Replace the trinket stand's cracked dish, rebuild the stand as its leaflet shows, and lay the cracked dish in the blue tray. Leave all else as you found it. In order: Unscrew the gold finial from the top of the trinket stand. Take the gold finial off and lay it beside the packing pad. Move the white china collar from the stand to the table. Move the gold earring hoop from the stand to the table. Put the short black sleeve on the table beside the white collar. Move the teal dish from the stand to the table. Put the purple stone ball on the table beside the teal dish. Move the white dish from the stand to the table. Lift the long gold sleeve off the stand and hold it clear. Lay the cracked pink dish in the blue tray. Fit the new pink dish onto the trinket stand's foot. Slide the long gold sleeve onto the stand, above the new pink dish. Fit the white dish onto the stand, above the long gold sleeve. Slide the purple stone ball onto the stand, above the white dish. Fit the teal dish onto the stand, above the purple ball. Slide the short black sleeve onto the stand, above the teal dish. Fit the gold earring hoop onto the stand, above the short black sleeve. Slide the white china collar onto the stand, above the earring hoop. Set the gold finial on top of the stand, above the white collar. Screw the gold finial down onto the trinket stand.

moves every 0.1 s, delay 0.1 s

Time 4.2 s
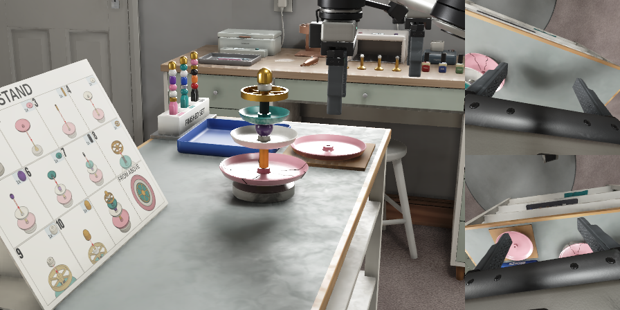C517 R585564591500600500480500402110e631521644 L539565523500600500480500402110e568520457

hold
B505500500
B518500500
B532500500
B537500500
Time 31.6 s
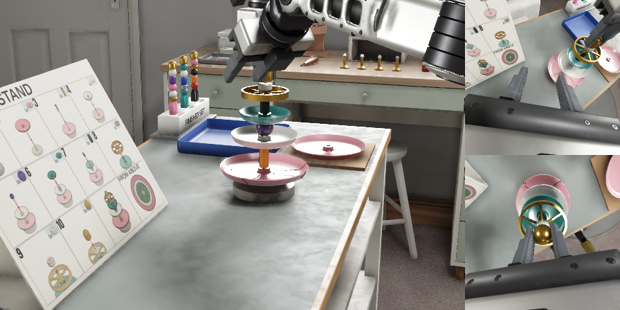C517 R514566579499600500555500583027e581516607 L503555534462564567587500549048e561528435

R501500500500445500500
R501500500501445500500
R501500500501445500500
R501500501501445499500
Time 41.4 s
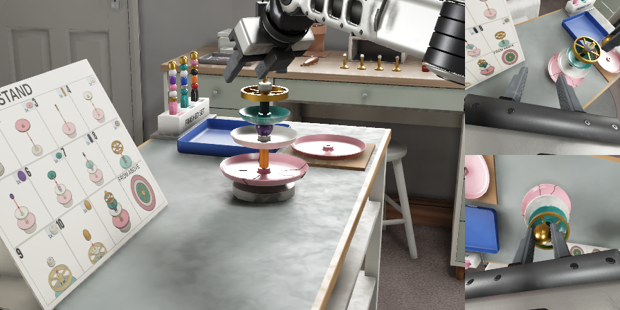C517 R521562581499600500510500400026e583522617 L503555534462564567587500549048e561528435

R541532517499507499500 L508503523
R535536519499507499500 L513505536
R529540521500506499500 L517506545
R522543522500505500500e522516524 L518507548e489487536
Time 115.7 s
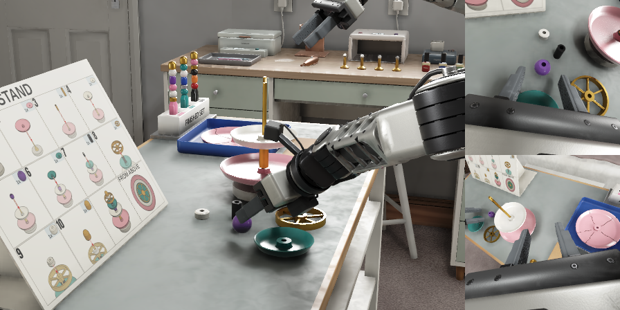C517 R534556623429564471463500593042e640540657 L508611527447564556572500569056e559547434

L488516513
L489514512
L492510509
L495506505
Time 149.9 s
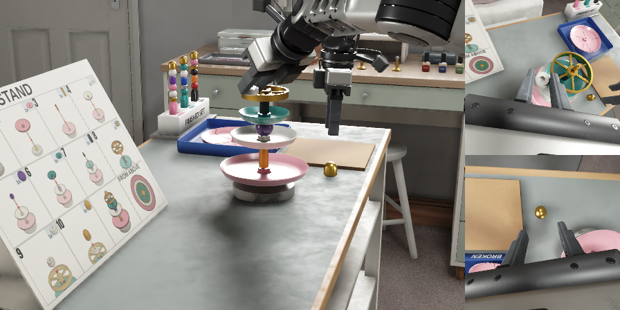C517 R549599605497600498502498400050e610539649 L507565566456564563582500557025e553521462

R500519500501489498500 L514479535500507500500
R499518500 L511489527500505500500
R500514500500499500500 L506501516501503500500
R500510500 L502509506
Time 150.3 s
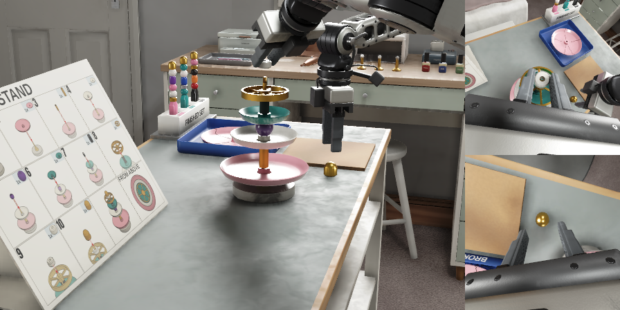C517 R550607605500600500517500401050e607542647 L513558580462565566587500550025e553518473

R500508499 L500509500
R500506500
R500504500 L500500500
hold
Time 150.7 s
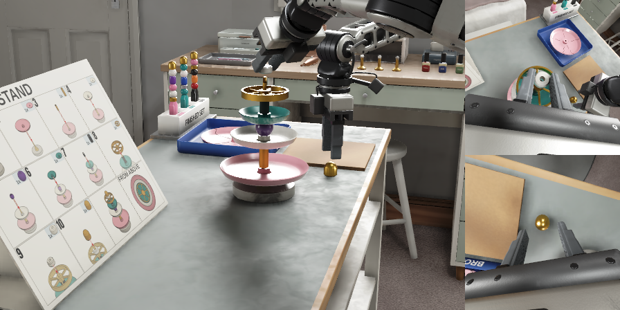C517 R550610605500600500517500401050e607543647 L513560580462564567587500549025e552520474

R500500500
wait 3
L500502500
L500505500
L500507500
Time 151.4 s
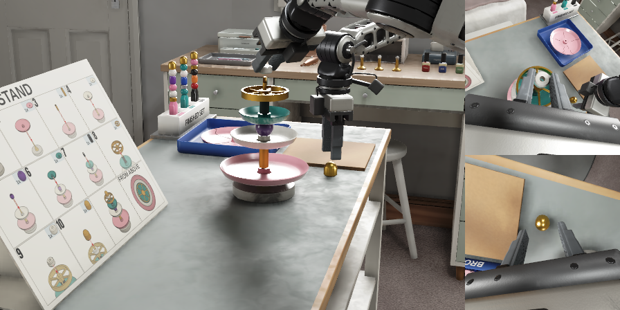C517 R550610605500600500517500401050e607543647 L513560580462564567587500549025e552520474

L500506500
L500505500
L500505500
hold
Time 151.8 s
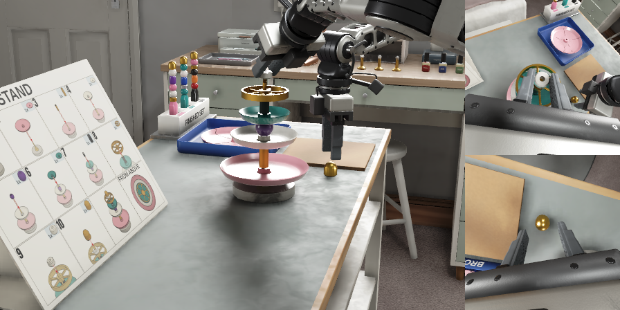C517 R550610605500600500517500401050e607543647 L513563580462564567587500549025e552521474

hold
hold
L500506500
L500511500
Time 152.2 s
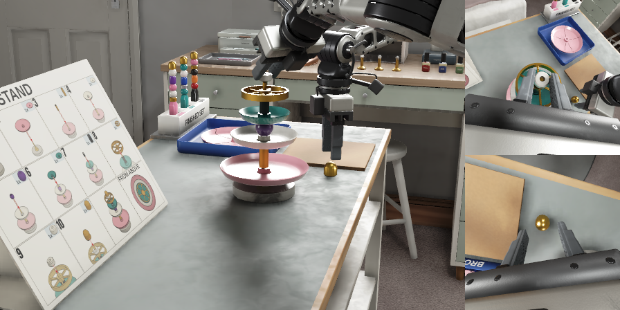C517 R550610605500600500517500401050e607543647 L513564580462564567587500549025e552521474

L500511500
L500508500
hold
hold
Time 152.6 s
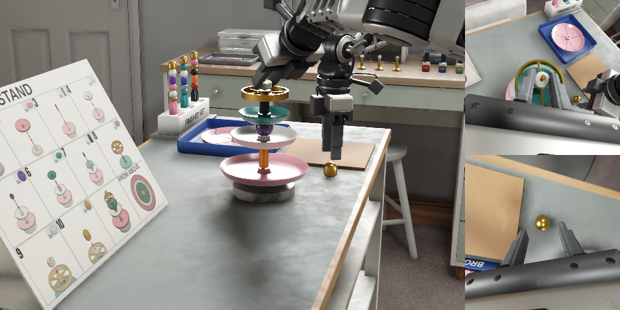C517 R550610605500600500517500401050e607543647 L513568580462564567587500549025e551523474

L500500500
hold
R500501500 L500500500500500500519
R500508500
R500517500e498503499 L500499499
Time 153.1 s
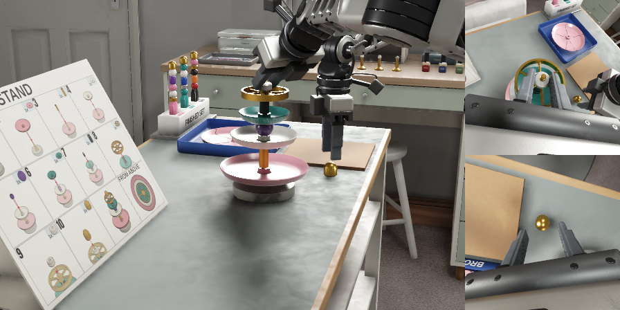C517 R550610605500600500517500401050e607543647 L513568580462564567587500549025e551523474

R500521500 L504492493e503491494
R499520500 L506484485
R500515500 L503480471
R500509500500500500470 L497481459
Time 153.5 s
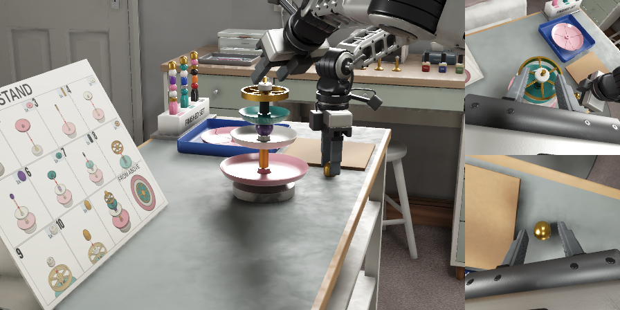C517 R549619605500600500517500401050e606545647 L515564576462564567587500549044e552520471

R500504500 L491486452
R500499500 L486491451
R500489500 L484494452
R499476499 L483495452
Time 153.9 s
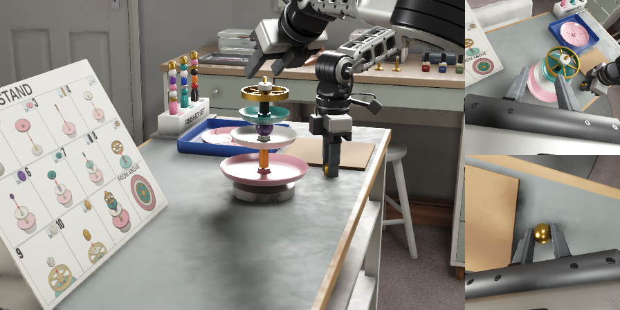C517 R549621605500600500517500401027e605546646 L511558558462564567587500549044e555520453

R496463497500501500492 L485495454e512508468
R492454494 L486496459
R486451490501501500500 L490496470
R482453487 L494498481
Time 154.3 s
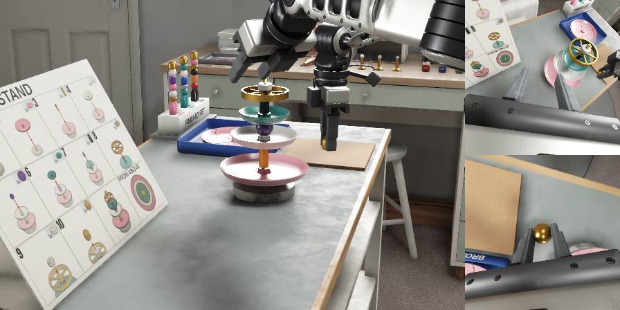C517 R547603603500600500516500401027e605541646 L504556537462564567587500549044e560525438

R480454485500501500500e481478483 L497499491
R479455485500502500500e483476482
R477456484500502500500
R476458482
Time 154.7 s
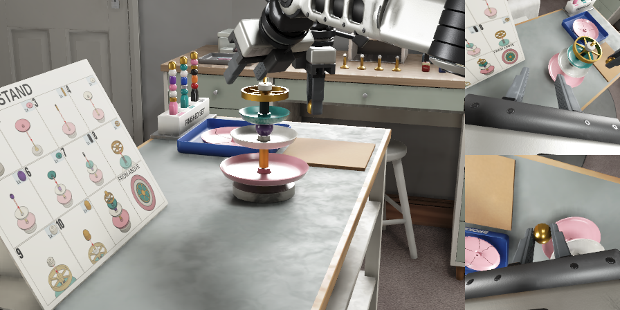C517 R538583597500600500514500401027e598532640 L503556533462564567587500549044e562526435

R473461480500502500500 L499500500
R470464479
R468467477500502500500
R467471476500502500500
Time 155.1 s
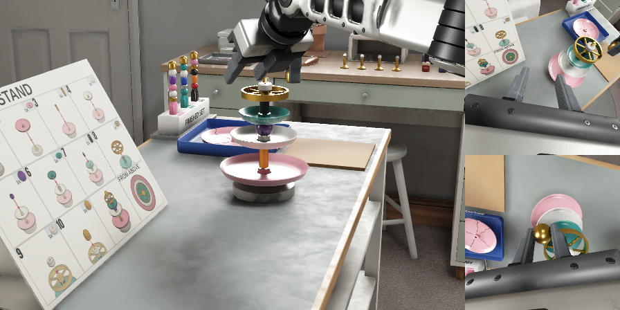C517 R526567588500600500511500401027e588525627 L503556533462564567587500549044e562526435

R470480479500502501500
R476490484500502501500
R487502492
R495510497
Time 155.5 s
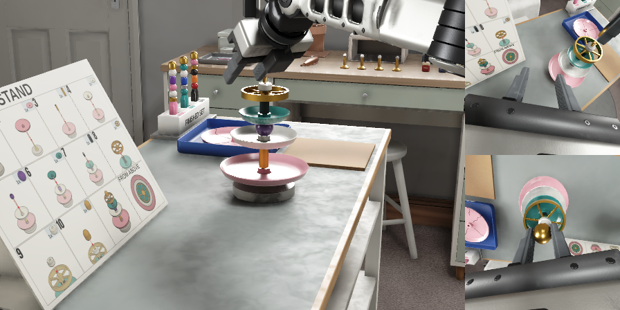C517 R515560580500600500509500400027e579521609 L503556533462564567587500549044e562526435

R499509500
hold
hold
hold
R500502501
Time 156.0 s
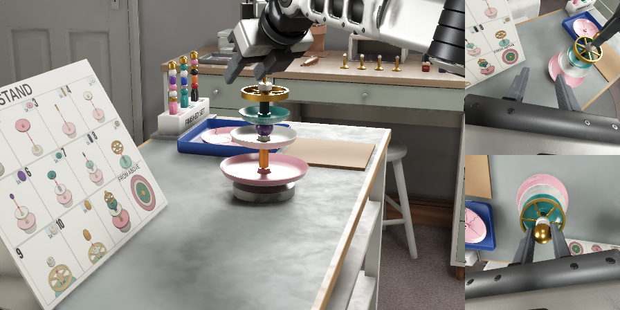C517 R514563579500600500508500400027e578523608 L503556533462564567587500549044e562526435

R500504500
R500505500
R500506500
R500506500
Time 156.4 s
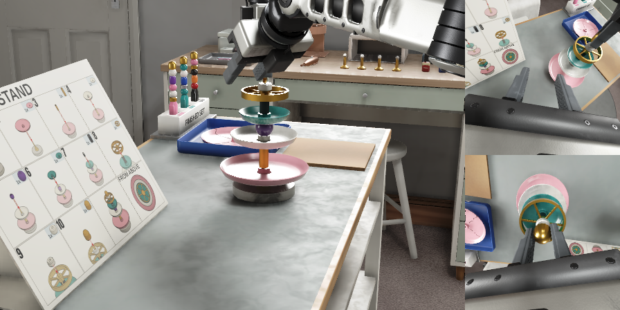C517 R514564579500600500508500400027e578523609 L503556533462564567587500549044e562526435

R500505500
hold
hold
R501501501500520500500
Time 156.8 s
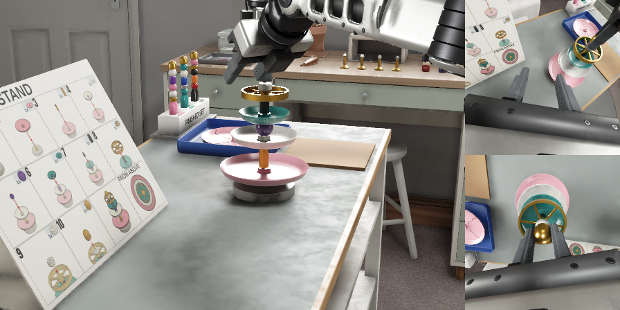C517 R514566579500600500508500400027e578524609 L503556533462564567587500549044e562526435

R501501501500540500500
R500501500500550500500
R500501500500554500500e502495499
R501501501500556500500
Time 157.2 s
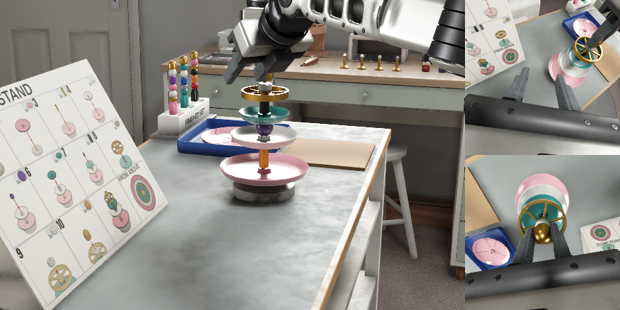C517 R514566579500600500462500407027e578524609 L503556533462564567587500549044e562526435

R501501501500556500500
R501501501500555500500
R501501500500555500500
R500501500500556500500
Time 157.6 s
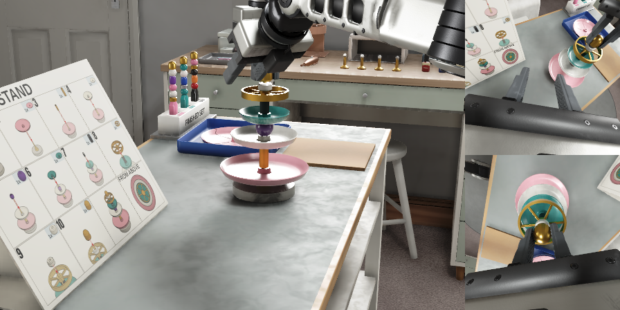C517 R514566579500600500403500474027e579522609 L503556533462564567587500549044e562526435

R501501501500556500500
R501501501500556500500e503493500
R501501501500556500500
R501501500500556500500
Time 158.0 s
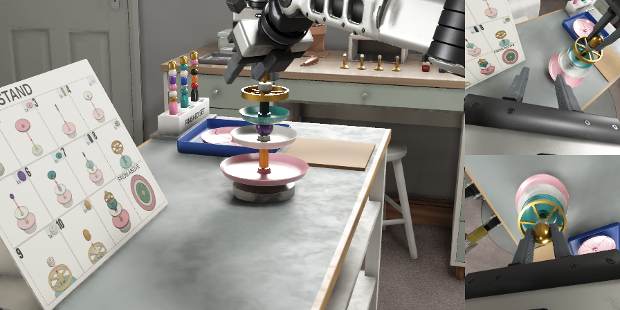C517 R514566579500600500416500554027e580520609 L503556533462564567587500549044e562526435

R501501500500555500500
R501501500500555500500
R501501500500556500500
R500501500500556500500
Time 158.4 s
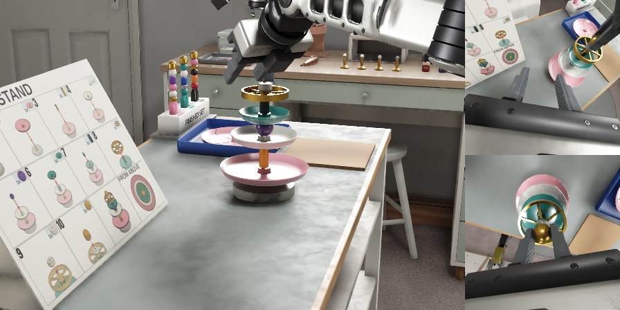C517 R514566579500600500473500596027e580518608 L503556533462564567587500549044e562526435

R501501500500555500500e502493497
R501501500500555500500
R501501500500555500500
R501501500500556500500
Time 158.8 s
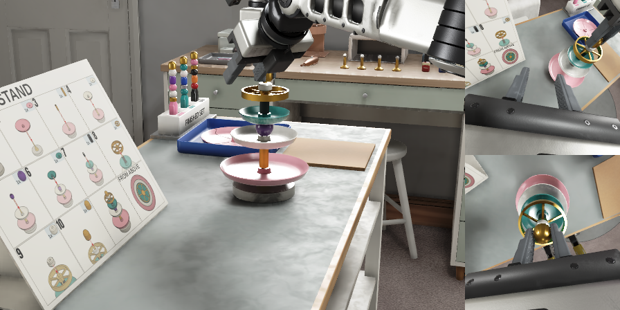C517 R514566579500600500553500585027e581516607 L503556533462564567587500549044e562526435

R501501500500556500500
R500501500499555500500
R500501500499555500500
R501501500500556500500e503492495
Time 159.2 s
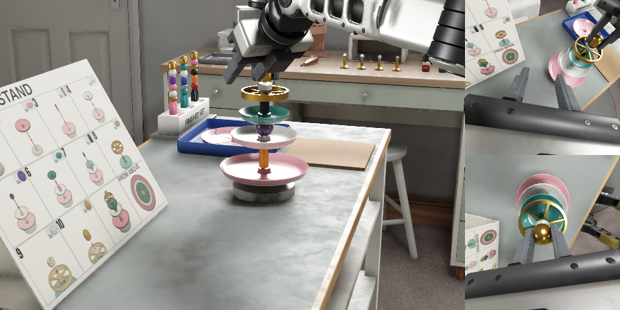C517 R514566579500600500600500509027e581514606 L503556533462564567587500549044e562526435

R501501500500554500500
R500501500500548500500
R500501500500540500511
R501501500500524500500
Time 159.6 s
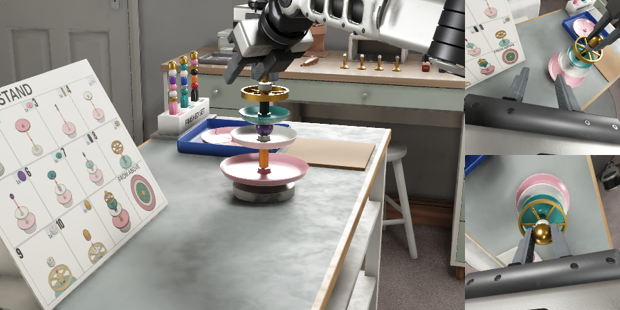C517 R514566579500600500579500438027e582511603 L503556533462564567587500549044e562526435

hold
hold
R499500500500497500500
R499500500500480500500
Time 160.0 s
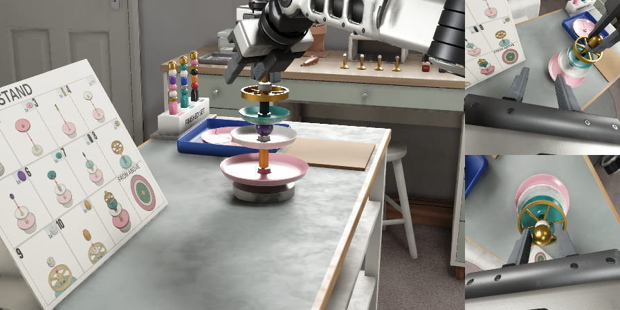C517 R514566579500600500570500428038e582511603 L503556533462564567587500549044e562526435

R500500500500462500500
R500500501500451500500
R500500500500447500500
R500500500500445500500
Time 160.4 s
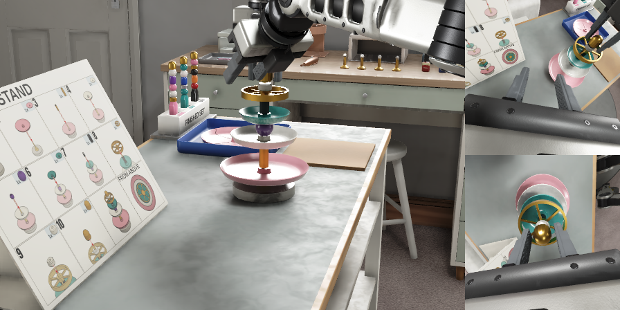C517 R514566579500600500597500478038e582512604 L503556533462564567587500549044e562526435

R500500500500445500500
R500501500500445500500e499503503
R500500500500445500500
R500500500500444500500
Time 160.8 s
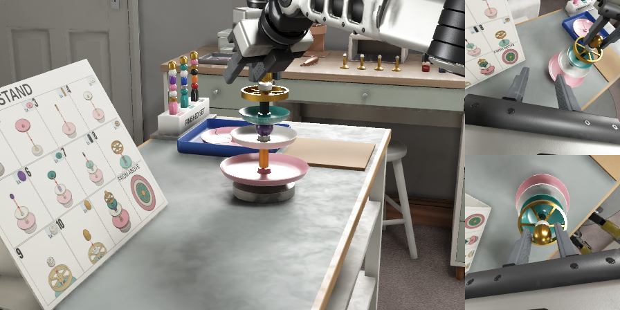C517 R514566579500600500583500556038e581515606 L503556533462564567587500549044e562526435

R500500500500444500500
R500500500500445501500
R500500500500445501500
R500500500500445500500
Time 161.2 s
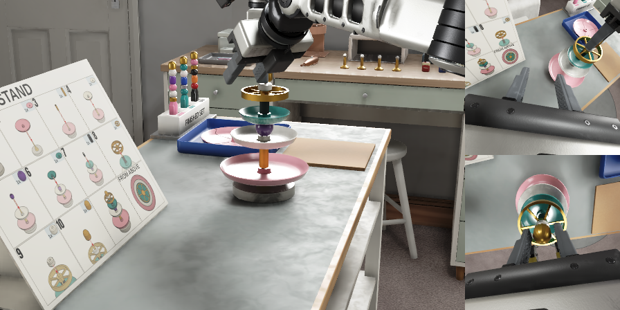C517 R514566579500600500515500599038e580517608 L503556533462564567587500549044e562526435

R500500500500445500500
R500500500500445500500
R500500500500444500500
R500500500500444500500e500501500
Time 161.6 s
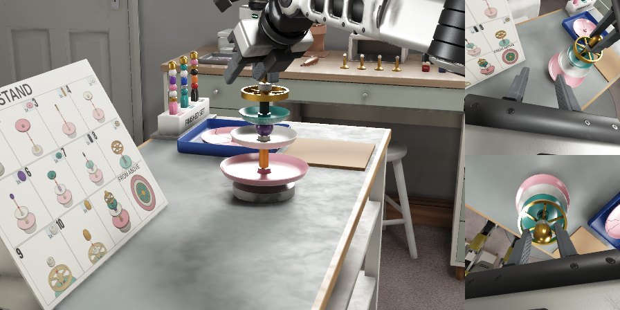C517 R514566579500600500437500578038e580520609 L503556533462564567587500549044e562526435

R500500500501445500500
R500500500501445500500
R500500500500445500500
R500500500499445500500
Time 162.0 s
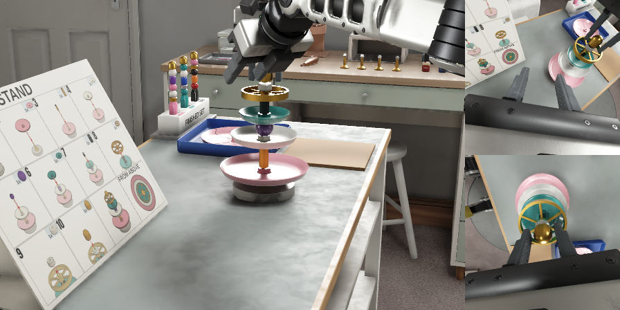C517 R514566579500600500400500507038e579521609 L503556533462564567587500549044e562526435

R500500500500444500500
R500500500500444500500
R500500500500446500500
R500501500500452500500
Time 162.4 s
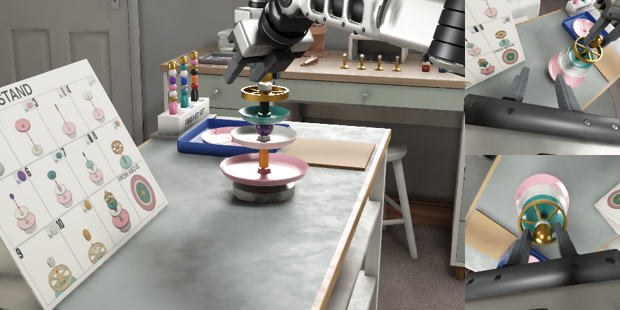C517 R514566579500600500428500431038e579523610 L503556533462564567587500549044e562526435

R500500500501460500500
R500500500500477500500
R500500500500492500500
hold
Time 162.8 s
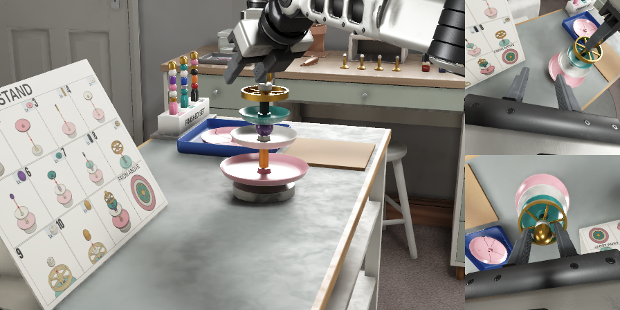C517 R514566579500600500467500406038e578524610 L503556533462564567587500549044e562526435

R500500500500500500483
hold
hold
hold
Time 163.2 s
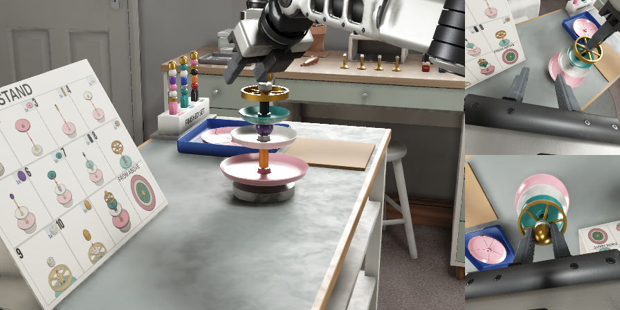C517 R514566579500600500468500405026e578524610 L503556533462564567587500549044e562526435

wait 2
R500500500500520500500
R500500501500540500500e502495499
R500500501500550500500
R500500501500553500500
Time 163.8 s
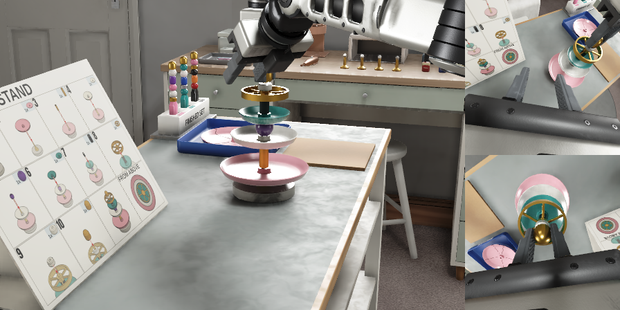C517 R514566579500600500449500414026e579523609 L503556533462564567587500549044e562526435

R500500501500555500500
R501500501500555500500
R501500501500556500500
R501500501500556500500
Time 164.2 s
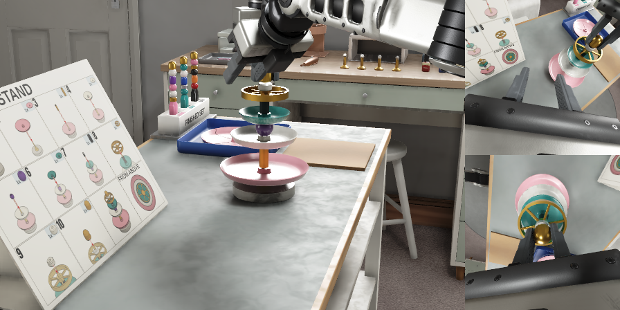C517 R514566579500600500401500485026e579522609 L503556533462564567587500549044e562526435

R500500500500555500500e502493498
R500500500500555500500
R501500501500556500500
R501500501500556500500
